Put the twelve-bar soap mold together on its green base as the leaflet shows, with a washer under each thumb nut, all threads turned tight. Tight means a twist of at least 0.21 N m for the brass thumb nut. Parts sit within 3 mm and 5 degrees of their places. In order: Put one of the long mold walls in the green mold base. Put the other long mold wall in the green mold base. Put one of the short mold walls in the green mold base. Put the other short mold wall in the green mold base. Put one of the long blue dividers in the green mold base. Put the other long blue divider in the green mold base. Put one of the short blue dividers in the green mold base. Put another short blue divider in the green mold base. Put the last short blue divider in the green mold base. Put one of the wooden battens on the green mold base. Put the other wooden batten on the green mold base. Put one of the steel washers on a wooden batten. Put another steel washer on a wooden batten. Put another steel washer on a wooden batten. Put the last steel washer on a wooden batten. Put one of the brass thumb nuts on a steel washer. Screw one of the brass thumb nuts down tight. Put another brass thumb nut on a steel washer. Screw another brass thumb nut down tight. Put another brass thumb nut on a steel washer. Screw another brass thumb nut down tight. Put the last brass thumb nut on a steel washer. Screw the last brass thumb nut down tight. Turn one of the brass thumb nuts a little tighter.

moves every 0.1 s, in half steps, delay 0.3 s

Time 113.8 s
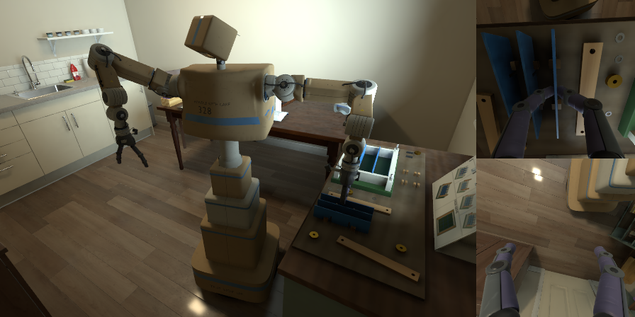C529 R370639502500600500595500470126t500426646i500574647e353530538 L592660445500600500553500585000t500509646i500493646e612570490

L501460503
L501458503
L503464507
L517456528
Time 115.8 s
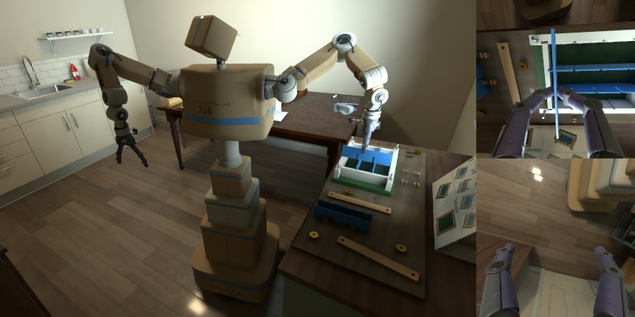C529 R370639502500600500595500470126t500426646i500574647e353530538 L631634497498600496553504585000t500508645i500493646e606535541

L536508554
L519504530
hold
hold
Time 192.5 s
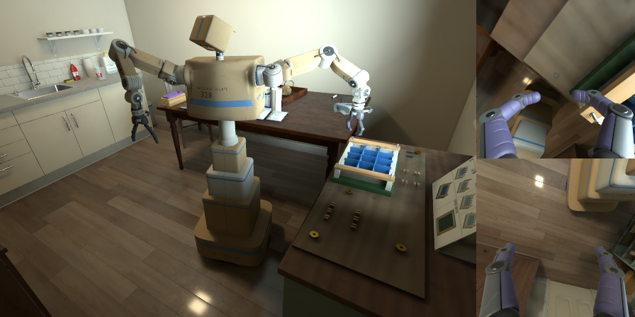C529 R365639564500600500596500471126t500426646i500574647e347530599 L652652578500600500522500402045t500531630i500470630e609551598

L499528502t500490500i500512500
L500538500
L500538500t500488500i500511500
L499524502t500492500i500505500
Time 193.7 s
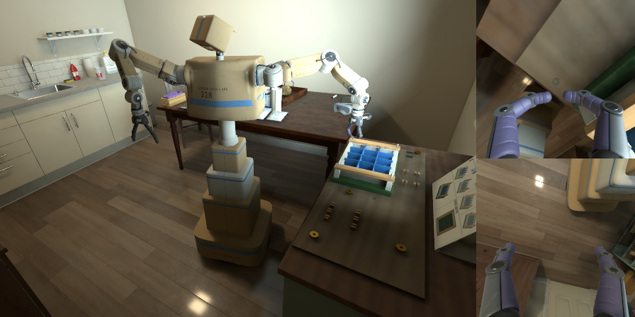C529 R365639563500600500596500471126t500426646i500574647e347530599 L652662578500600500522500402015t500517630i500486630e611558596

L499528502
L498528503i500499500
L499524502
L499518502
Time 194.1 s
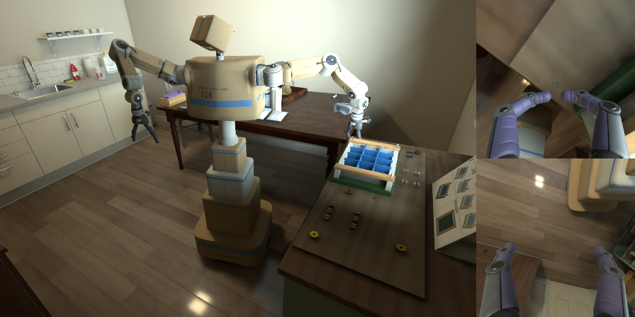C529 R365639563500600500596500471126t500426646i500574647e347530599 L652668577500600500522500402014t500516630i500485631e611563594

L499508502
hold
hold
hold
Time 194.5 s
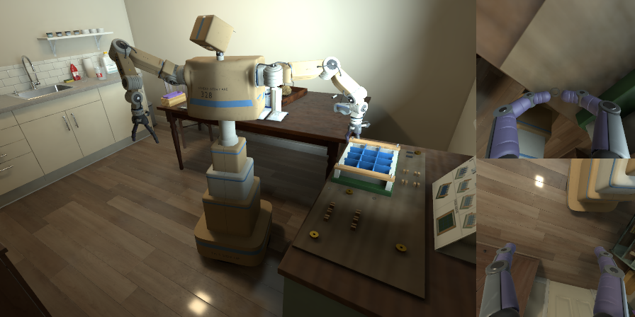C529 R365639563500600500596500471126t500426646i500574647e347530599 L652673577500600500522500402015t500516630i500485631e612566593

Lt500495500i500505500
hold
Lt500496500i500505500
Lt500501499i500501499
Lt500498498i500504497
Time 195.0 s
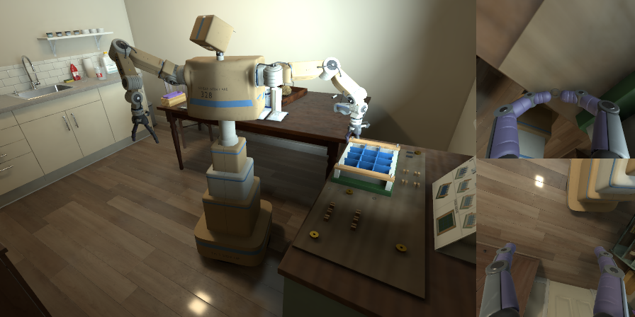C529 R365639563500600500596500471126t500426646i500574647e347530599 L652673577500600500522500402009t500513630i500487631e612566593

Li500505497
L499494502t500497498
L499486502
L498480503
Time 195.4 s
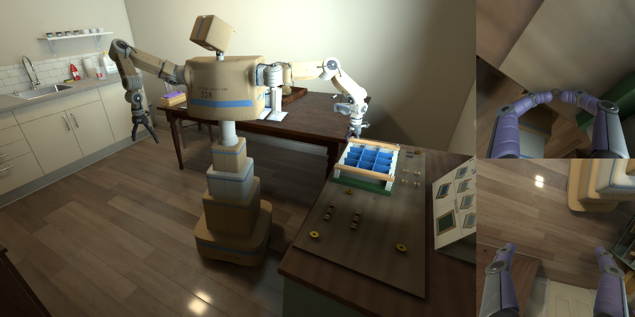C529 R365639563500600500596500471126t500426646i500574647e347530599 L652673577500600500522500402009t500513630i500488630e612566593

L499478504
L498478503
L499478502
L499482502
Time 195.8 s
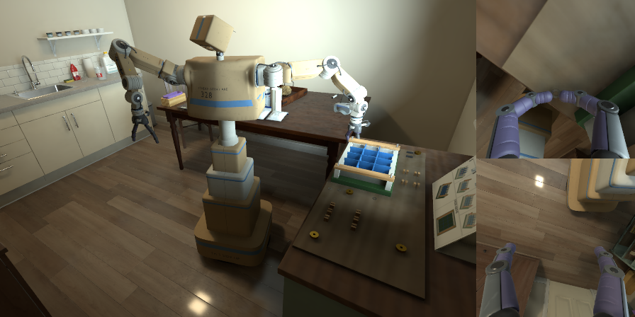C529 R365639563500600500596500471126t500426646i500574647e347530599 L652671578500600500522500402009t500513630i500488630e611564594

hold
hold
hold
L499470502
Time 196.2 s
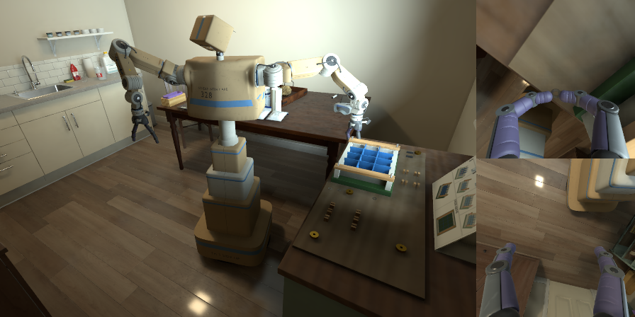C529 R365639563500600500596500471126t500426646i500574647e347530599 L652668577500600500522500402009t500513630i500488630e611561595

L497442498e494466513
L489420488e490452515
L483412472e487444508
L478406461e487444501
L475414454
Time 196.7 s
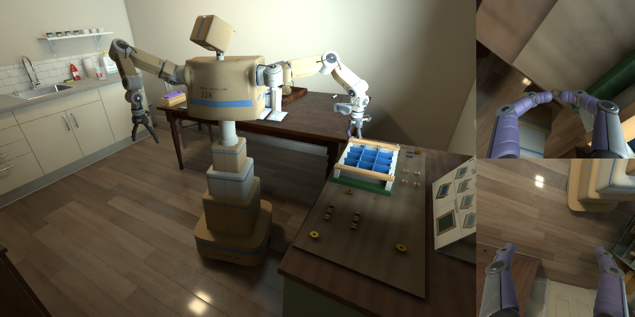C529 R365639563500600500596500471126t500426646i500574647e347530599 L652660577500600500522499402009t500513630i500488630e610555597

L470460441
L467508434
L475524454
L491514484
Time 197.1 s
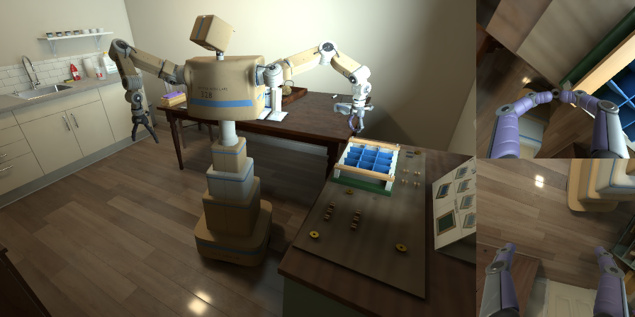C529 R365639563500600500596500471126t500426646i500574647e347530598 L647643568501600500522499402009t500513630i500488630e608545596

hold
hold
hold
L499498502
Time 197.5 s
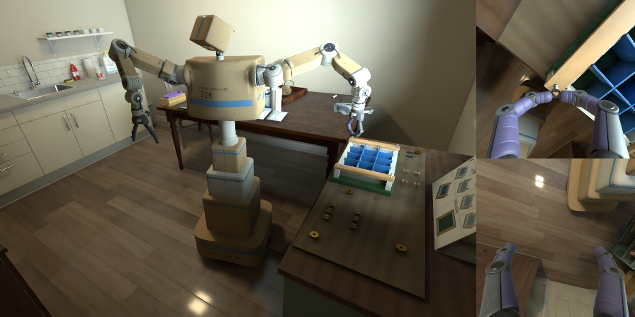C529 R365639563500600500596500471126t500426646i500574647e347530599 L644647560500600500522500402009t500513630i500488630e609548593

hold
L499502502
L498504503
L498504503
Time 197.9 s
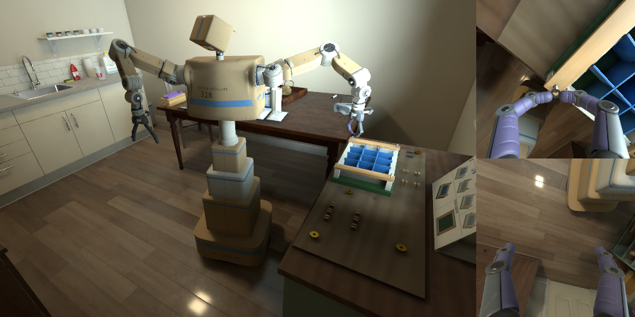C529 R365639563500600500596500471126t500426646i500574647e347530599 L643647560500600500522500402009t500513630i500488630e609548593

hold
hold
hold
L499496502
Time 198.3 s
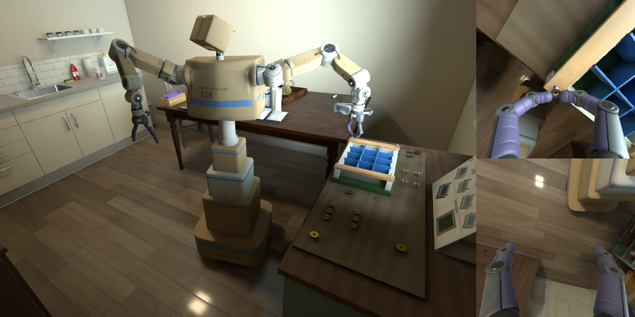C529 R365639563500600500596500471126t500426646i500574647e347530599 L643648560500600500522500402009t500513630i500488630e609549593

hold
L499504502
L499512502
L499518502
L499516502
L499510502
hold
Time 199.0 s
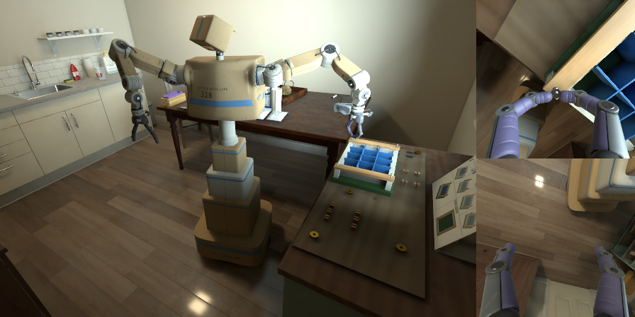C529 R365639563500600500596500471126t500426646i500574647e347530599 L643651560500600500522500402009t500513630i500487630e610550592

hold
hold
Lt500498500i500503499
Lt500501500i500501500
L501496503t500502500i500498500
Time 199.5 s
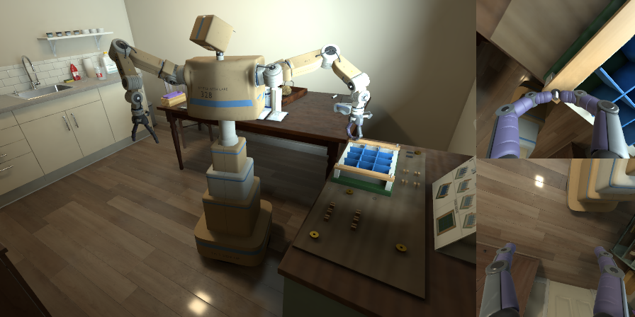C529 R365639563500600500596500471126t500426646i500574647e347530599 L643652560500600500522500402009t500513630i500487631e610551592

Lt500503500i500497500
hold
hold
hold
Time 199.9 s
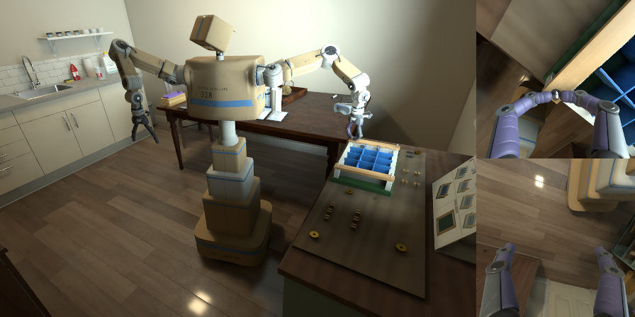C529 R365639563500600500596500471126t500426646i500574647e347530599 L644652560500600500522500402012t500515630i500486631e610551592

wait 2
L499496502
L499482502
L498460503
L487446491500512500500
L468444469500532500500
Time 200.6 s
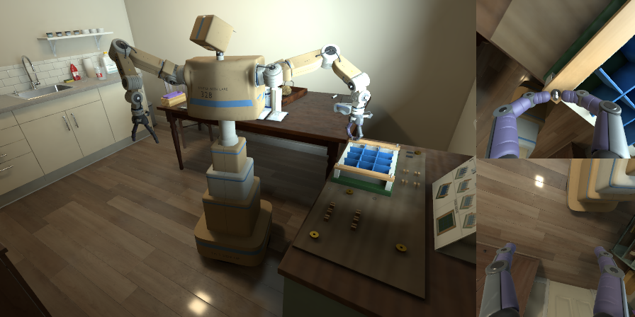C529 R365639563500600500596500471126t500426646i500574647e347530599 L644651560500600500522500402015t500516630i500484631e610550592

L453462448502548501500e496480485
L442490439502558501500
L442516436500562500500
L443530437500562500500
